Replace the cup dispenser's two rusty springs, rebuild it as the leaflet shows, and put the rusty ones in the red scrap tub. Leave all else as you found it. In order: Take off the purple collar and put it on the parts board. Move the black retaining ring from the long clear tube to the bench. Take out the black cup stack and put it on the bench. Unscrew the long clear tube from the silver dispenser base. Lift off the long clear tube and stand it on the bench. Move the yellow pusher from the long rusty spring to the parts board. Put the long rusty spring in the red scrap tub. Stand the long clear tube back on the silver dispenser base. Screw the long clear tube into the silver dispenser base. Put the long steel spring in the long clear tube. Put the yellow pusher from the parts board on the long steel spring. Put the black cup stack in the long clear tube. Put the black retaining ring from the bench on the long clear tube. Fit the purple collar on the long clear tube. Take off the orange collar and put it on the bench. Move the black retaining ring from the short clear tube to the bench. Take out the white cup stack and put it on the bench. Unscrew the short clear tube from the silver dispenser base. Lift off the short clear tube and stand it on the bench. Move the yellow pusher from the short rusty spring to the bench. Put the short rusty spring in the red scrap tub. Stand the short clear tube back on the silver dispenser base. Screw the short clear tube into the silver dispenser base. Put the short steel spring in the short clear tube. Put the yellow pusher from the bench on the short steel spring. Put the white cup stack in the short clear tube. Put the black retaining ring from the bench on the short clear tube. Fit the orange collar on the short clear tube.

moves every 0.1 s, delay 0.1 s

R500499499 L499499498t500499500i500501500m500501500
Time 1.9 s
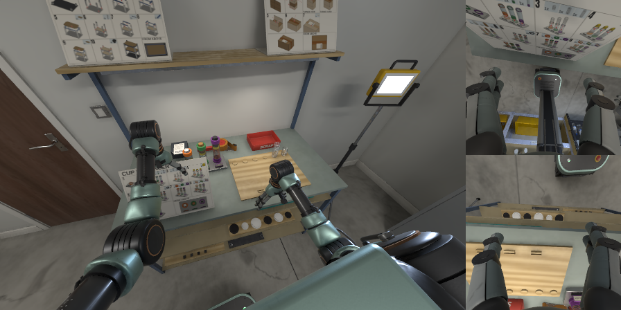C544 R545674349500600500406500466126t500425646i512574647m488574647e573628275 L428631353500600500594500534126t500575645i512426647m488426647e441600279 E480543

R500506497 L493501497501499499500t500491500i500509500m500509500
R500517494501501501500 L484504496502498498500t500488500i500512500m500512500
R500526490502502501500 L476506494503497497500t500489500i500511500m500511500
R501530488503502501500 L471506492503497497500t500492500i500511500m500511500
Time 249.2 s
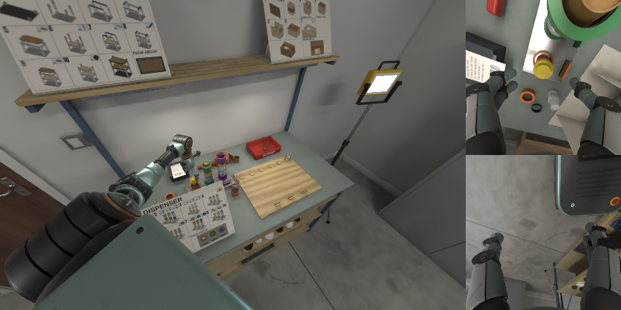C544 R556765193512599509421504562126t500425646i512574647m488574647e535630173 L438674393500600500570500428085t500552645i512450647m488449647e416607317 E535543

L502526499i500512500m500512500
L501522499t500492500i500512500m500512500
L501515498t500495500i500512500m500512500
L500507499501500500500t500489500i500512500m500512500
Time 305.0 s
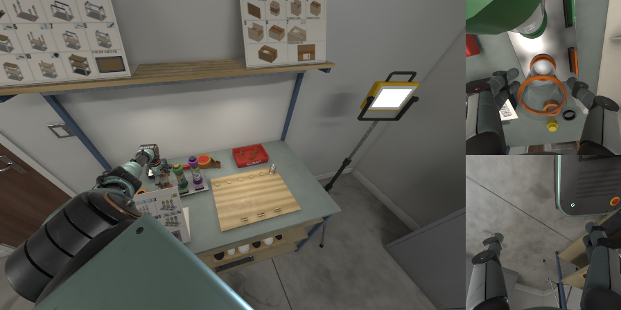C544 R556765193512599509421504562126t500425646i512574647m488574647e535630173 L395687393500600500501500400079t500549645i512452647m488453647e410599320 E535543

L500482499
L500473499
L500467498
L501464498
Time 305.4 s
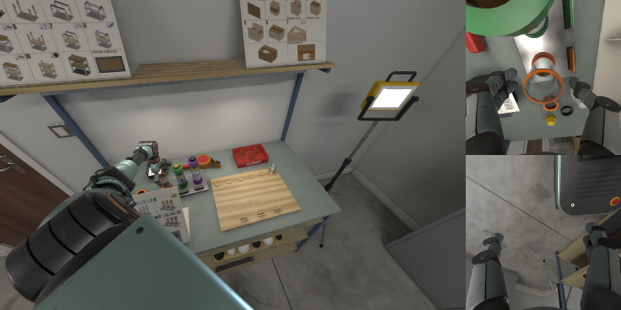C544 R556765193512599509421504562126t500425646i512574647m488574647e535630173 L395680393499600500502500400083t500551645i512451646m488451647e405597317 E535543

L503462499
L510458503500501499500
L518452507
L525450511499501499500
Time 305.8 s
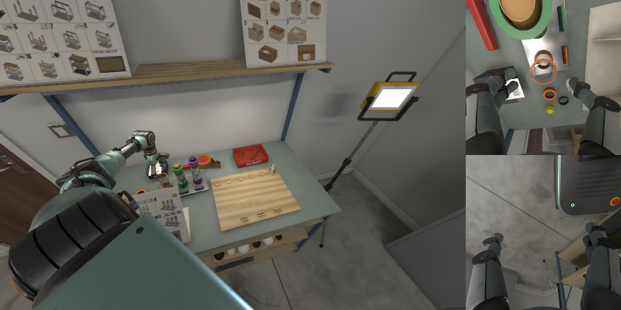C544 R556765193512599509421504562126t500425646i512574647m488574647e536630173 L397664394499600501502501400083t500551645i512450646m488451647e396587316 E535543

L530452514
L536457517500501500500
L541464519500501500500
L547475520
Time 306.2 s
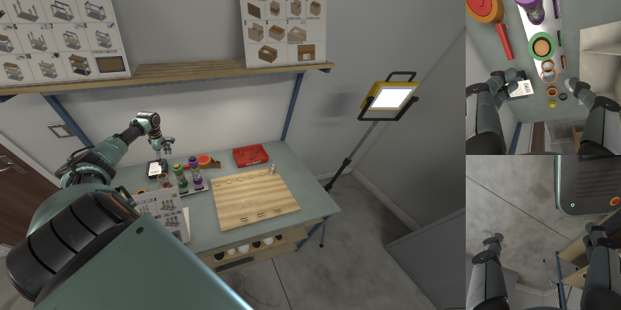C544 R556765193512599509421504562126t500425646i512574647m488574647e535630173 L409645400500600500500500400083t500551645i512450646m488451647e399584321 E535543

L552488519500501500500
L554504514
L553518509
L547531501
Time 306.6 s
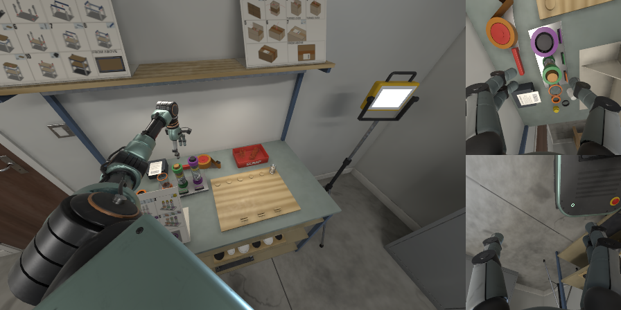C544 R556765193512599509421504562126t500425646i512574647m488574647e535630173 L430640407500600500499500400083t500551645i512450646m488451647e417592329 E535543

L542539495
L536543490500501500500
L533546486
L529547483
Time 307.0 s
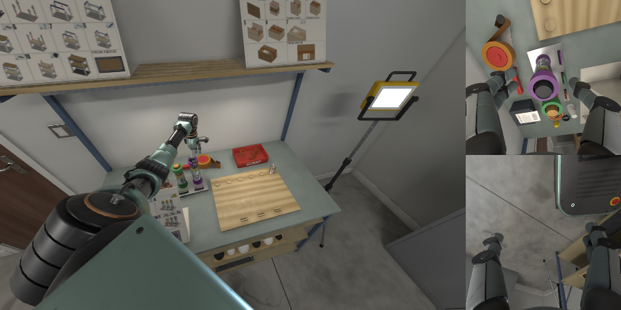C544 R556765193512599509421504562126t500425646i512574647m488574647e535630173 L448655406500600499499499400083t500551645i512450646m488451647e431601329 E535543

L527548480501500500500
L522543480
L518537481
L513527485
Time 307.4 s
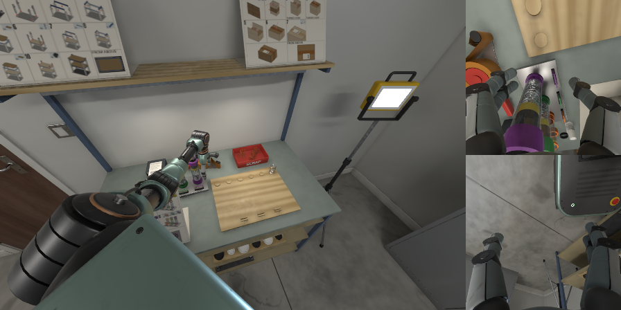C544 R556765193512599509421504562126t500425646i512574647m488574647e535630173 L459675399500600500498500400083t500551645i512450646m488451647e437611323 E535543

L507517489
L503507494
L501502497
hold
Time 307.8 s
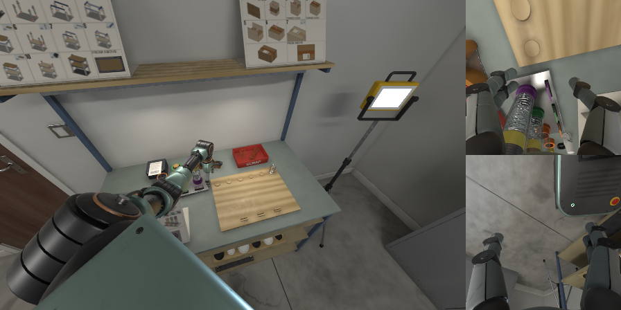C544 R556765193512599509421504562126t500425646i512574647m488574647e535630173 L463684395500600500498500400083t500551645i512450646m488451647e439614320 E535543

hold
hold
B506498496
B517494490
B529490483
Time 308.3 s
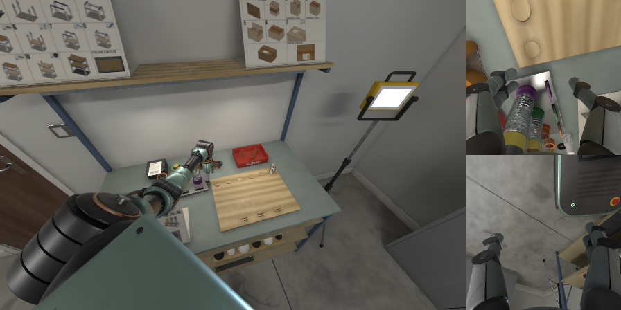C544 R557765193512599509421504562126t500425646i512574647m488574647e536630174 L463684395500600500498500400083t500551645i512450646m488451647e440614320 E535543

B540486477
B549483472
B557480467
B560479465
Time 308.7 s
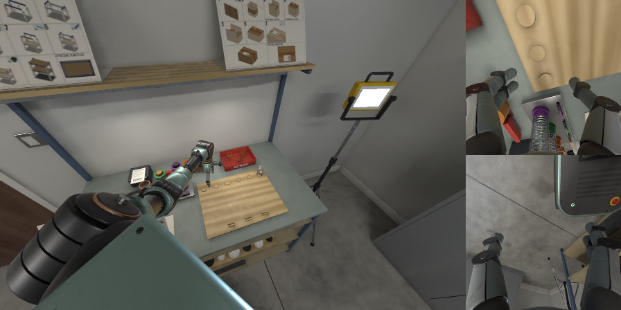C543 R557765193512599509421504562126t500425646i512574647m488574647e537631174 L464684395500600500498500400083t500551645i512450646m488451647e441614321 E535543

B561478464
B559478465
B555480467
B550482470
